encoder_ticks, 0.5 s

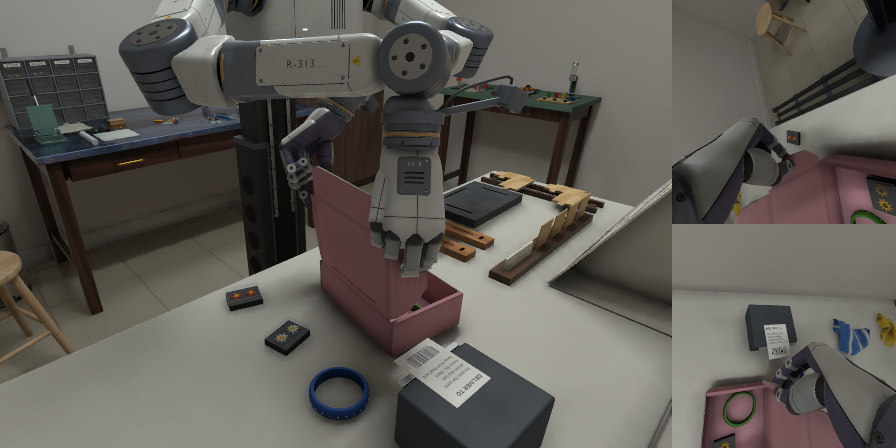R joints 61 40 -60 75 51 -91 74, 630 -300 959, -26 25 -93, 64 -68 -36, 0, tips 15 38 124, 24 52 125, 6 51 124, -10 42 56, -22 42 51. L joints 69 -9 -90 80 78 -58 -77, 399 -265 957, 45 -29 -84, 83 48 28, 0, tips 18 -42 124, 16 -54 126, 6 -45 63, -10 -43 56, -22 -42 51. Torso joints 785. Camera 896 -671 1224, -66 61 -44, 68 74 0
2746,2498,1364,2906,2623,1015,2895,0,15,38,124,24,52,125,6,51,124,-10,42,56,-22,42,51,2829,1941,1028,2956,2941,1383,1176,0,18,-42,124,16,-54,126,6,-45,63,-10,-43,56,-22,-42,51,785

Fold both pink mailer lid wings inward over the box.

2764,2473,1352,2863,2709,1064,2529,0,17,53,118,22,43,122,6,45,121,-10,43,55,-22,42,51,2862,1888,1012,2871,2980,1320,974,0,16,-57,118,19,-38,118,6,-45,63,-10,-43,56,-22,-42,51,784
